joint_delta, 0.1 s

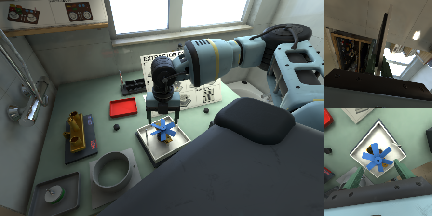R joints 115 61 -114 120 -88 77 -84, 384 -292 133, 0 0 -100, -63 -78 0, 88. L joints 45 85 -124 109 -115 -79 -110, 211 387 23, 87 -50 0, 0 1 100, 16. Torso joints 508. Base. Head -39 43. Camera 91 -52 558, 57 -46 -69, -63 -78 0

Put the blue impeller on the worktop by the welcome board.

R491499497496492493494500 L500499500499500497500484 B500500500
